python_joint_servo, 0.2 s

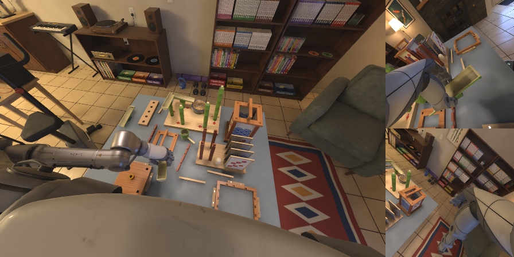R joints 9 93 29 128 96 -86 33, 473 -439 590, 0 0 -100, 99 17 0, 104, tips 9 -10 133, 25 112 135, 6 113 135, -11 113 131. L joints 12 74 -64 144 36 -39 2, 315 207 139, 0 0 -100, -29 96 0, 34, tips 14 -23 134, 25 -73 135, 7 -74 135, -11 -76 131. Torso joints 864. Base. Head 12 55. Camera 124 14 771, 56 12 -82, 21 -98 0
right.servo_j([0.150, 1.627, 0.511, 2.227, 1.680, -1.497, 0.580])
right.gripper.move(0.104)
right.move_thumb(0.009, -0.010, 0.133)
right.move_index(0.025, 0.112, 0.135)
right.move_middle(0.006, 0.113, 0.135)
right.move_ring(-0.011, 0.113, 0.131)
left.servo_j([0.205, 1.295, -1.124, 2.506, 0.626, -0.677, 0.037])
left.gripper.move(0.034)
left.move_thumb(0.014, -0.023, 0.134)
left.move_index(0.025, -0.073, 0.135)
left.move_middle(0.007, -0.074, 0.135)
left.move_ring(-0.011, -0.076, 0.131)
torso.move(0.864)
base.move(0.000, 0.000, 0.000)
head.move(0.208, 0.960)

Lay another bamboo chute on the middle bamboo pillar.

right.servo_j([0.149, 1.626, 0.512, 2.227, 1.680, -1.498, 0.580])
right.move_middle(0.007, 0.113, 0.135)
left.servo_j([0.224, 1.258, -1.037, 2.490, 0.609, -0.745, 0.195])
left.gripper.move(0.020)
left.move_thumb(0.015, -0.046, 0.129)
left.move_index(0.024, -0.062, 0.132)
left.move_middle(0.007, -0.067, 0.133)
left.move_ring(-0.011, -0.073, 0.131)
head.move(0.210, 0.960)
